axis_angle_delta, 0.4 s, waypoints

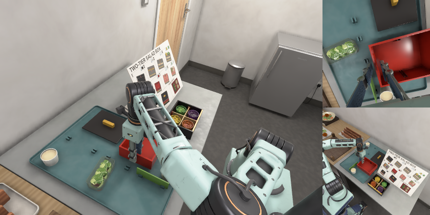R 429 104 64, 0 0 -100, 2 -100 0, 29. Base. Camera 229 490 663, 24 -73 -64, -90 -41 12

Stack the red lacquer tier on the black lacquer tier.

position: 0.0 0.0 -0.3; rotation: -0.26 -0.90 -0.34 0.1; gripper: 0.0
base: 0.0 0.0 0.0
